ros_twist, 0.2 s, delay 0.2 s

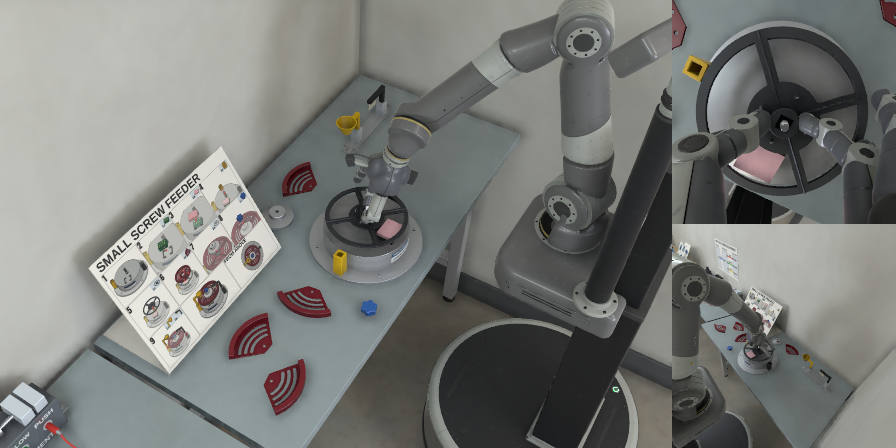R 488 151 116, 28 13 -95, 47 -89 2, 25, tips 0 -25 175, 30 95 177, 0 23 178, -30 94 176. Base. Camera -129 1231 1415, 37 -57 -74, -84 -55 0

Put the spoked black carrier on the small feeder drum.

twist: {linear: {x: 0.000, y: 0.000, z: 0.000}, angular: {x: 0.00, y: 0.00, z: 0.00}}
gripper: {position: 0.034}
thumb: {thumb_x: 0.000, thumb_y: -0.055, thumb_z: 0.011}
index: {index_x: 0.000, index_y: 0.000, index_z: 0.000}
middle: {middle_x: 0.000, middle_y: 0.074, middle_z: 0.017}
ring: {ring_x: 0.000, ring_y: 0.000, ring_z: 0.000}
cmd_vel: {linear: {x: 0.000, y: 0.000}, angular: {z: 0.00}}
